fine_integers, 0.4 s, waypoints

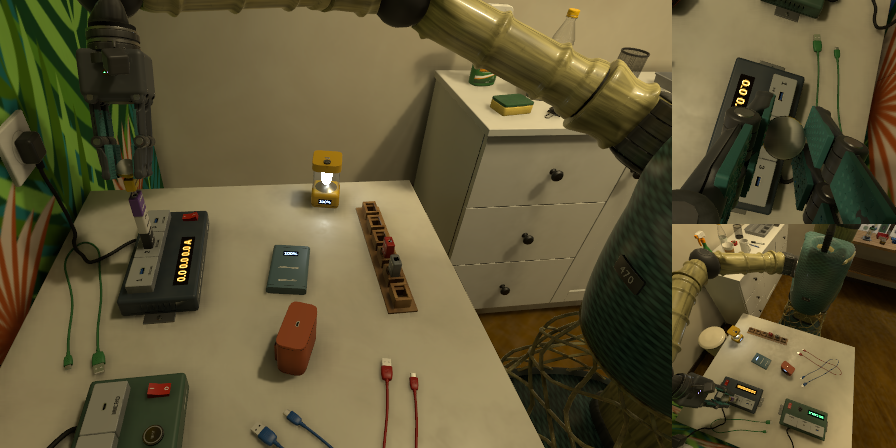R 930 -81 192, -6 47 -88, 99 12 0, 26. Base. Camera 673 436 517, -6 -78 -63, -100 2 6
93010,-8100,19229,-18131,-20491,-4586,2588,0,0,0

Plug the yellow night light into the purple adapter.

93069,-8068,18488,-18135,-20493,-4590,0,3,4,0
